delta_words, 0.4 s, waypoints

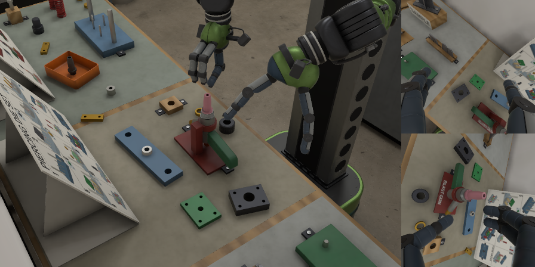R 7 658 864, -23 75 -62, -40 -65 -64, 49, tips 0 -33 133, 12 33 134, -12 33 134. L 119 571 616, -38 77 -52, -91 -19 38, 126, tips 0 75 145, 12 -74 147, -12 -74 147. Base. Camera 823, 0 69 73, 100 0 0

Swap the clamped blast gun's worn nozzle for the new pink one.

R left 4 down 23 away 25 tipaway 12 ccw 35 tipleft 26 close 9t500505496i500495496m500495496 L right 0 tipaway 0 B500500500
